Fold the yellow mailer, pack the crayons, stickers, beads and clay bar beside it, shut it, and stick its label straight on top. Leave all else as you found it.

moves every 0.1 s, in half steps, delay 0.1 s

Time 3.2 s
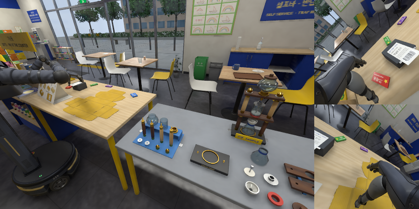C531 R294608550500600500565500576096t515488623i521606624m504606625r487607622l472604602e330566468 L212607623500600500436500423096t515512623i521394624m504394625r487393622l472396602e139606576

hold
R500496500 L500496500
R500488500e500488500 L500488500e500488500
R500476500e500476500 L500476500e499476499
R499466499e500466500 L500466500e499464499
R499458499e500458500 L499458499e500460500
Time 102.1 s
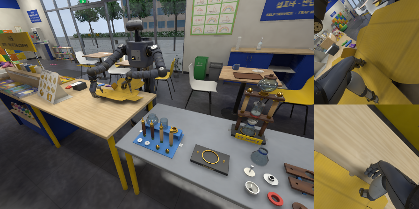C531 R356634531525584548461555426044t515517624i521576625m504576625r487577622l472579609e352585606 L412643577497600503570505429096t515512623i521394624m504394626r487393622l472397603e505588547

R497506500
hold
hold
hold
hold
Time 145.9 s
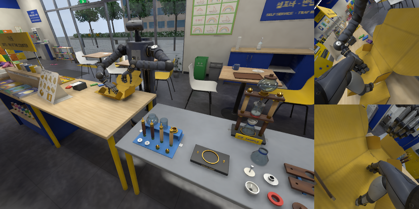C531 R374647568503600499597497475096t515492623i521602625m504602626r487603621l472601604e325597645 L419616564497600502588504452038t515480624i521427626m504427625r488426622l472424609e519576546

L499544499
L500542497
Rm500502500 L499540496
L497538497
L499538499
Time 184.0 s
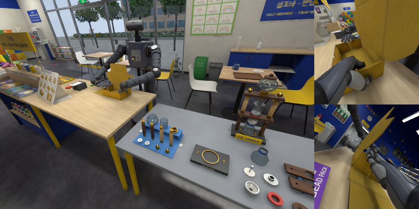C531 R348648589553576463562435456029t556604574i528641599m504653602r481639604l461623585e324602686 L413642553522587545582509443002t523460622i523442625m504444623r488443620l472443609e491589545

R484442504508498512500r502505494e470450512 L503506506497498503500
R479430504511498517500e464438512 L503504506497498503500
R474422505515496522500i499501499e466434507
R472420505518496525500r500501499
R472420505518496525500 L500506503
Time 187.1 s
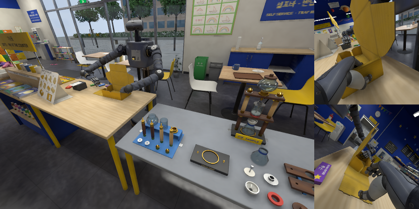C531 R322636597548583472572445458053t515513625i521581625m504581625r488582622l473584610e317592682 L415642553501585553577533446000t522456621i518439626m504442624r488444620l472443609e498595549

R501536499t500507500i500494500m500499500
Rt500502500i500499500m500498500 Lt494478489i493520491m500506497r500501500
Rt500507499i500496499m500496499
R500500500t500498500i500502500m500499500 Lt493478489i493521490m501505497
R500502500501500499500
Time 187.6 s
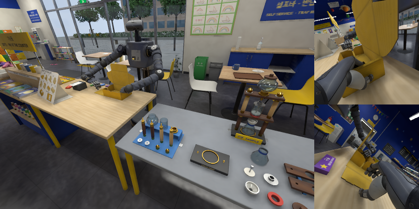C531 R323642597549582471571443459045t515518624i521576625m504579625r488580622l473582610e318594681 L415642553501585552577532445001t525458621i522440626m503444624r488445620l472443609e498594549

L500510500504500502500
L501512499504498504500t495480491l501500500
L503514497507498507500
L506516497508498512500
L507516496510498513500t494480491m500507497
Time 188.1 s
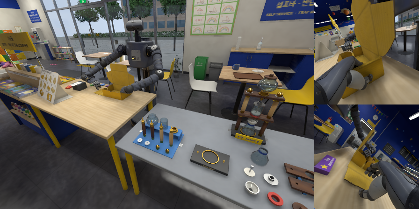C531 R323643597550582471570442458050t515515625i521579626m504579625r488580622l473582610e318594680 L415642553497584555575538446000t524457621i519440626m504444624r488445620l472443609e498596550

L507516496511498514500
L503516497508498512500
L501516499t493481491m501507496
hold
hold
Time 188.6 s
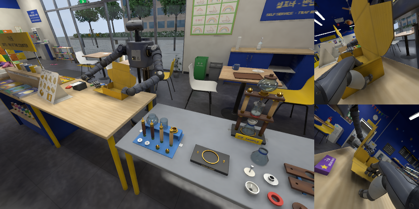C531 R323642597550582471570442458050t515515625i521579626m504580625r488580622l473582610e318594680 L416642552489580559570548448000t524457621i519440626m504444624r488445620l472443609e499598551

R509500489 Lt492481491
R519500479500498500500
R525502477
R525502477500498500500 L500514500503498497500t491481491i501522490
R525502477500496500500 L497512503496496484500e502488493
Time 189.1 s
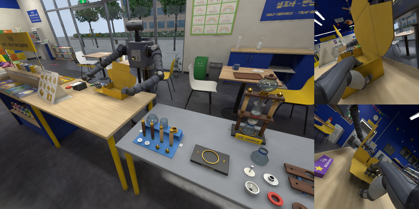C531 R327643594550582472571442459050t515515625i521579626m504579625r488580622l473582610e319596679 L416642552489580559571548448000t524457621i518440626m504444623r488445620l472443609e499598551

R522502479 L493510507490494471500
R515502486 L491508508485492467500t491482491i504523490m500508496
L491506508485492467500
L493504510487494466500
L493504510487494468500
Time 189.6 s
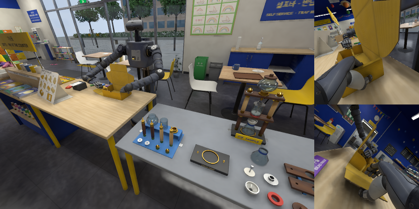C531 R331643590550582473572443460051t515513625i521579626m504579625r488580622l473582610e320597677 L415642553508587548582522447001t522459622i518441625m503443623r488445620l473443609e498591547

L494504508491496478500t492478490i502520491
R501500499t499501500
Lt492476489i500516493m501506497
R501498499 Li496512495
R501496499501500501500t500502500 Lt493474487r500501500
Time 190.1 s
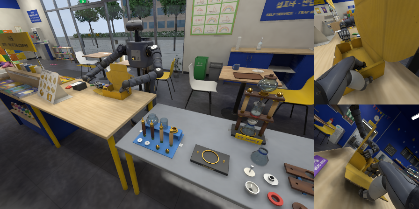C531 R331643590551582473572443460051t515514625i521579626m504579625r488580622l473582610e320597677 L415642554518588544585509448003t521462623i524443625m504445623r488445620l473443609e497589546

R501492499 Lt493475488i497514494
R501492499501500501500 L499506501i498516494
R500492500
hold
Rt500502499
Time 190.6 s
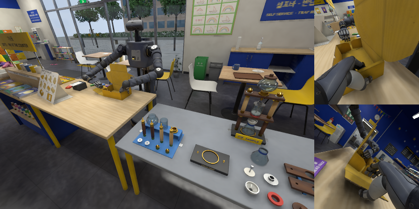C531 R331641590550583473572444460050t515514625i521579626m504579625r488580622l473582610e319596678 L415642554518588544585509448003t521461623i522442625m504444623r487445620l473443609e497589546

hold
hold
L500500500
Rt500500501 Lt495476488i499516493
Rt500499501
hold
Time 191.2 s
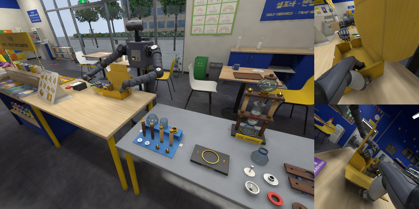C531 R331641590550583473572444460051t515514625i521579626m504579625r488580622l473582610e319596678 L415642554518588544585509448003t521461623i523442625m504443623r487445620l473443609e497589546

Lt497485494i498510496m500504498
Lt499497500i499502500m500501500r500501500
Lt500501500i500499500m500499500r500499500l500499500
Lt499502500i500498500m500497500r500497500l500497500
Lt499503500i500496500m500496500r500496500l500496500
Lt498506500i500493500m500493501r500491500l500492500
Lt496517500i500486499m500486501r500488501l499485501
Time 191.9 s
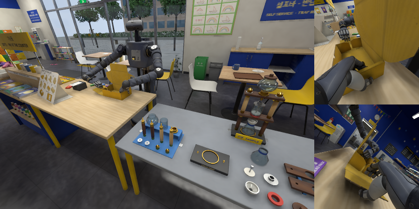C531 R331641590550583473572444460050t515514625i521579626m504579625r488580622l473582610e319596678 L415642554518588544585509448013t520466623i522437626m504438624r487440621l473438609e497589546

Rt500501500 Lt496523501i499480500m500480501r500477501l500480501
Lt497527501i499476500m500477501r500473501l497474499
Lt498526501i499475500m500474501r500478501l499478496
Lt499518500i499484500m500479500r500483499l501484495
Lt499511499r500488499l502491496
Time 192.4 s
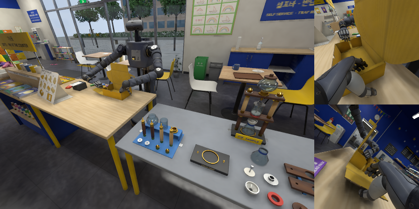C531 R331641590550583473572444460050t515514625i521579626m504579625r488580622l473582610e319596678 L415642554518588544585509448086t516504625i521402626m504402626r487405622l471405607e497589546

Rt500501499 Li500496499r500492499
Li500497500
Lt500501500
Rt500499500 L498498504499498501500
L497488503494498505500
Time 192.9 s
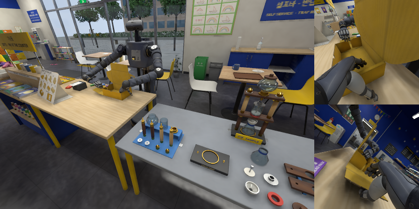C531 R331641590550583473572444460049t515515624i521579626m504579625r488580622l473582610e319596678 L414641554517588544585509449096t515509624i521398625m504398625r487398621l472400604e497589546

L496468493488502508500
L492450483484508509500
Rt500500501 L489440480481512512500
L483436485480512514500
L473436498477512516500
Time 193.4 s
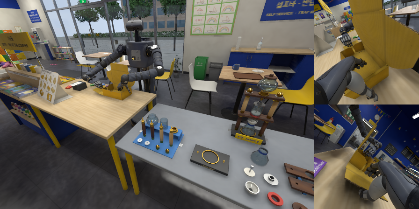C531 R331641590550583473572444460051t515514625i521579626m504579625r488580622l473582610e319596678 L411628550511595529580509441096t515509624i521398625m504398625r487398621l472400604e499583543

L456450514476512515500e481472488
L432480536477510511500e456484492
Rt500501500 L425516546481506509500e446504498
L442558535487502507500
L467586520493500504500
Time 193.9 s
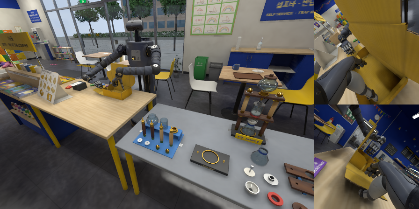C531 R331641590550583473572444460050t515514625i521579626m504579625r488580622l473582610e319596678 L395628557502600509575504434096t515509624i521398625m504398625r487398621l472400604e489582542

L488598508
L499588501
L503558500
Rt500500499 L501534501
L500524500
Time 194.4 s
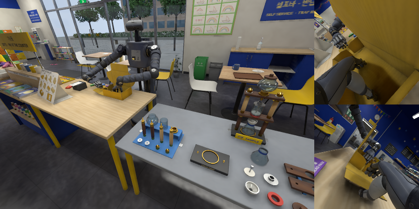C531 R331641590550583473572444460050t515514625i521579626m504579625r488580622l473582610e319596678 L394647559501600508575505434096t515509624i521398625m504398625r487398621l472400604e486591547

L503522500
L504522499
Lt499497501
Rt501501500
Lt499496501
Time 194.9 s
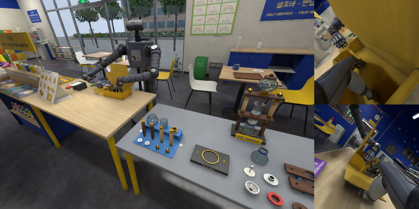C531 R331641590550583473572444460051t515513624i521579626m504579625r488580622l473582610e319596678 L393647559501600507575504434096t516511623i521398625m504398625r487398621l472400604e486591547

R500496494501500504500t500500501i500495500m500495500r500495500l500497500 Lm500499501
R505486490504498507500 Lt499495501
R509478486507496510500i500495500m500495500r500495500l500497500 Li500501501m500500501
R512476483508498514500t500501500i500494500m500495500r500495500l500497500 Lt499492502i500503501m500502501
R515478486509498519500t500501500i500494500m500495500r500495500l500497500 Lt499493502m500501501
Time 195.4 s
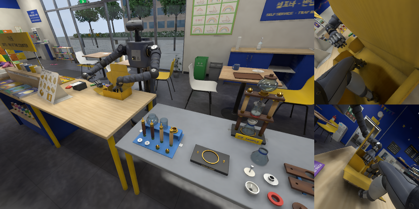C531 R333637588543587478577452459046t515512625i521572626m504573625r488574622l473578610e317593678 L393647559501600507575504434096t516511623i521399626m505398625r487398621l472400604e486591547

R517480486512500522500i500494500m500495500r500495500l500497500 Lt499495502i500501500
R517482486511498523500i500494500m500495500r500495500l500496500 Lt499496501i500499499
R517490489509490522500i500494500m500495500r500495500 Lt499495501
R513498490509486516500i500494500m500495500r500495500l500496500 Lt499491503i500499500m499502501
R509500492505492509500i500494500m500495500r500495500l500496500 Lt499493502i500498499
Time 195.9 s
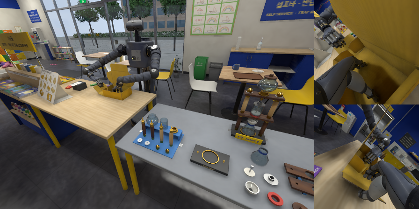C531 R337633587526596488587472460039t516510625i521563626m504565625r488565622l472573610e315588675 L393647559500600507575504434094t516510623i521403627m505398625r487398621l472400604e486592547

R504502493t499502500i500494500m500495500r500495500l500496500 Lt499495501i500497499m499501500
R503502494i500494500m500495500r500495500l500495500 Lt499495501
R503502494i500494500m500495500r500495500l500495500 Lt499494502
R503502494501498501500i500493500m500495500r500495500l500494500 Lt500494502
R503502494m500495500r500495500l500494500 Lt500495502i500495499m500500501
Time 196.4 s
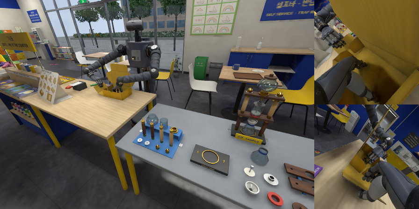C531 R337633586524597489588474461031t516510625i521553626m504557625r488557622l472565610e315588674 L393647559501600507575504434095t516511623i520404627m504398624r487398621l472400604e486591547

R503502494m500495500r500495500l500494500 Lt500496501
R504502496t499508500i500497499m500499500r500493500l500493500 L504522499t499493502i500497499m500501501
R504502496501500501500t500518498i499493497m500499498r500493500l500488500 Lt499490503i500501500m500502501
Rt501529495i499488495m500496497 Lt499492502i501500500
R502504496t503535490i498485492m501493496l501494499 Lt499489503i500499500
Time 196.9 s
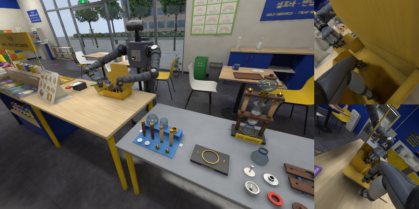C531 R338633586522597490589475461008t516525623i520543623m504552624r488548622l471551610e315588674 L393647559501600507575504434094t516511624i521404627m505398625r487398621l472400604e486591547

R502504496i499489494
Rt502526491i498487493m500492498 Lm499503501
Rm500493499 Lt499492502i500499500m499502501
Rt502525491i498485492m500494500 Lt499494502i500498500
Rt503527490i498484491m501494499 Lt499495501i500497499m500501501
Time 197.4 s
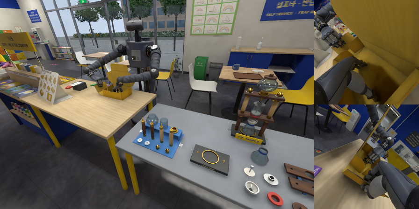C531 R338633586522597490589475461000t516530623i520543623m504543622r488547622l472549609e315588674 L393647559501600507575504434095t516510624i521402627m504398625r487398621l472400604e486591547

R504506496504500504500t503529489 Lt499496501
R512510492508500517500 Lt499496501
R517516489512498524500 Lt499497501i500499500
R519518488512500524500
R520520486511500523500m502494496 Li500499500
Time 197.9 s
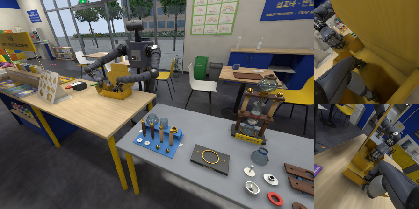C531 R340635585507600497591493460000t516531623i521543623m504543623r488547622l472549609e315587670 L393647559501600507575504434096t516511623i521399626m505398625r487398621l472400604e486592547

R520520486509500522500 Lt499497501
R519520488509500519500e501496475
R519518488509500519500 Lt499494502i500501501
R517518489509500519500 Lt499488503i500504501m499502501
R516522491508500517500 Lt499484504i500506502m500503501
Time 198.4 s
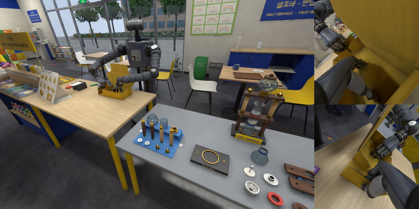C531 R345638583487599505591514460000t516531623i521543623m503543623r488547622l472549609e315587663 L393647559501600507575504434096t515511623i521401626m504398625r487398621l472400604e486591547

R507516493507500510500 Lt500487503i500503501
R496498498501500499500t502528489m502492495 Lt500491502i501500500m500503501
R489478502496500487500 Lt500493502m500503501
R490462501493500484500 Lt499494502i500497499
R500456497495500486500 Lt499495502m499502501
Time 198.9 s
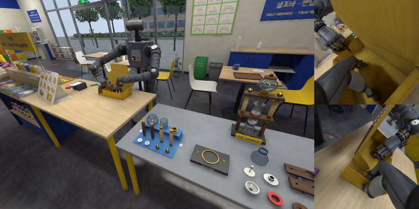C531 R345634583489599504591512460000t516531623i521543623m504544623r488547622l472549609e314586664 L393647559501600507575504434094t516510624i521404627m505398625r487398621l472400604e486591547

R512454492496500487500 Li500496499
R523456487 Lt499495502m499501501
R536462480503500506500 Lt499496501i500496499
R545470474507500513500t502527490m501490494
R550478472508500514500
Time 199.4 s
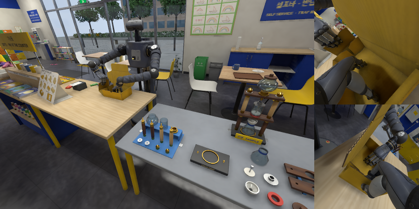C531 R352623579489599505591512460000t515532623i521544623m504544624r488547622l472549609e314584658 L393647559501600507575504434096t516511623i521400626m504398625r487398621l472400604e486591547

R552486473508500514500 Lt499492502i500501500m500501500
R549494473507500513500 Lt499493502i500501500
R529500484 Lt499495502i500499500
R481506507497500494500 Lt499496501m499500501
R441514525492500483500t502526489m501489492 Lt499495502m499501501
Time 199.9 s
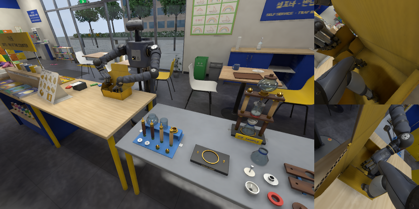C531 R360621576482598508590520460000t515532623i521544623m505544624r488547622l472549609e316584650 L393647559501600507575504434096t516511624i521400626m504398625r487398621l472400604e486591547

R428522532489500477500 Lt499493502i500501500
R431526529489500474500
R437532526490500471500
R448530521491500476500e494498552 Lt499495502i500499500
R470516509495500489500e496496525 Lt500496501
